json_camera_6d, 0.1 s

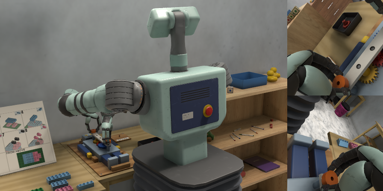R -165 210 1712, 2 97 26, -20 26 -94, 22, tips 13 21 105, 20 56 105, 6 56 105. L -251 174 1850, 2 96 27, -92 12 -36, 21, tips 16 -21 105, 21 -55 105, 4 -55 106. Base. Camera 754, -2 -96 -27
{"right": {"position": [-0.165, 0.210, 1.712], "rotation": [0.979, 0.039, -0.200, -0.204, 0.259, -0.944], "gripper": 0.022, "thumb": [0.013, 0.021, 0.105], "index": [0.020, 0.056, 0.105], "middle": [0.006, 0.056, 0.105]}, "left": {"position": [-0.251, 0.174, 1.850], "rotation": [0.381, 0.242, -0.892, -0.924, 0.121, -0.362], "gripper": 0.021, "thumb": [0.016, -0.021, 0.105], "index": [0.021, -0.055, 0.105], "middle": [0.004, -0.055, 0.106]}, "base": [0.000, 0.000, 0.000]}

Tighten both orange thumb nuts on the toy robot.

{"right": {"position": [-0.165, 0.210, 1.713], "rotation": [0.976, 0.044, -0.215, -0.219, 0.262, -0.940], "gripper": 0.007, "thumb": [0.014, 0.034, 0.101], "index": [0.019, 0.053, 0.104], "middle": [0.005, 0.052, 0.103]}, "left": {"position": [-0.249, 0.173, 1.850], "rotation": [0.397, 0.240, -0.886, -0.918, 0.125, -0.377], "gripper": 0.023, "thumb": [0.014, -0.021, 0.105], "index": [0.021, -0.056, 0.105], "middle": [0.004, -0.057, 0.105]}, "base": [0.000, 0.000, 0.000]}
